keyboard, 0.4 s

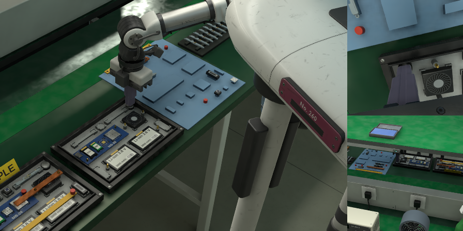R -45 1007 1176, 0 100 1, 78 1 -63, 0. Base. Camera 1040, 5 67 74, 100 -7 0

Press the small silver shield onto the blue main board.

> d47 r25 w22 z27
